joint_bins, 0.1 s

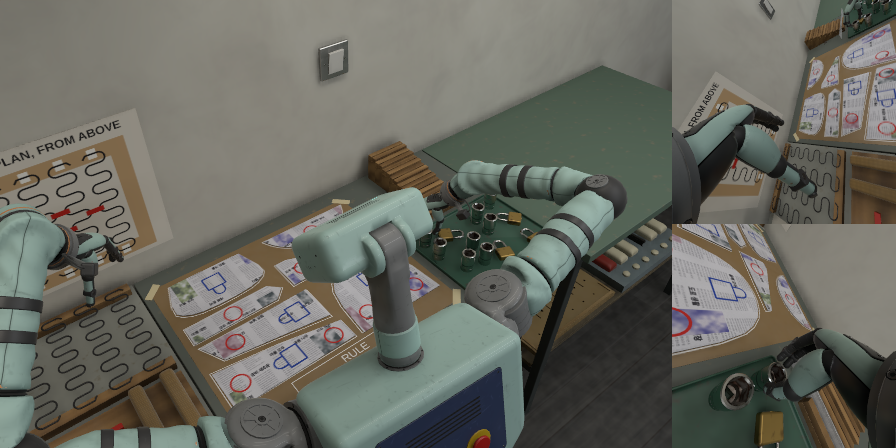R joints 97 109 -96 109 129 -42 -16, 506 -403 857, 0 0 -100, 83 56 0, 34, tips 13 16 105, 18 63 106, 3 62 106. L joints 104 102 -45 100 154 -106 29, 466 328 1142, 0 0 -100, -77 64 0, 81, tips 13 10 103, 18 -89 104, 3 -90 105. Torso joints 130. Base. Camera -291 334 1800, 65 -39 -65, -53 -84 -3

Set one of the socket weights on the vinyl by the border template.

126 127 127 128 127 131 126 44 128 129 128 128 126 128 128 126 128 128 128 128 128 128 128 128 255 128 128 128 128 128 128 128 128 128 128 128 128 128
